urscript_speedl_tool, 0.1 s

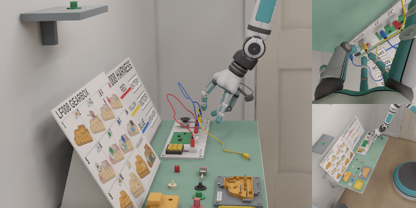R 163 444 1683, -57 82 9, -80 -58 16, 23, tips 0 -20 147, 113 -37 129, 11 16 146, -11 16 146, -113 -37 129. Camera 521, -1 24 97, 100 4 0

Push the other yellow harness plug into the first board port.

speedl(in_tool([0.132, -0.081, -0.050, 0.61, -0.09, 0.68]), a=5)
rq_move(216)
set_thumb([0.000, 0.000, 0.000])
set_index([0.000, 0.000, 0.000])
set_middle([0.000, 0.000, 0.000])
set_ring([-0.012, -0.002, 0.003])
set_little([0.000, 0.000, 0.000])
